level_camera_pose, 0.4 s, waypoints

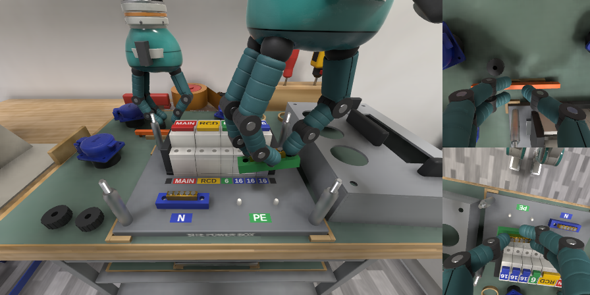R 58 101 137, -2 100 0, -97 -2 -24, 18, tips 0 -17 144, 12 12 144, -12 26 148. L -110 154 311, 0 100 0, 100 0 -8, 14, tips 0 16 146, 12 -14 146, -12 -15 146. Base. Head 0 37. Camera 215, 0 60 80, 100 0 0
R515525284498600500403498476018t500500500i500500500m500500500 L473539328500600500600500492014t500500500i500500500m500500500 B500500500 E500500

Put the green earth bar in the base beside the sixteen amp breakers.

R513537281497600499403497477004t500507497m500487496 L473539328500600500600500493014 E500499
